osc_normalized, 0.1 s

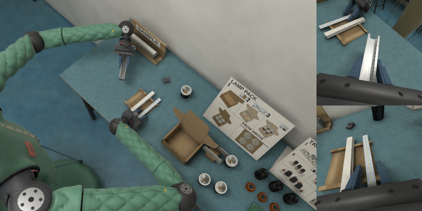R 679 -65 20, 83 7 -56, 8 -100 0, 38. L 754 203 104, -51 -51 -69, -70 71 -1, 32. Base. Camera 329 -516 1470, 29 28 -92, 77 -63 5

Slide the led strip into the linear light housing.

[0.000, 0.000, 0.000, 0.000, 0.000, 0.000, 1.00, 0.000, 0.000, 0.000, 0.000, 0.000, 0.000, 1.00, 0.000, 0.000, 0.000]
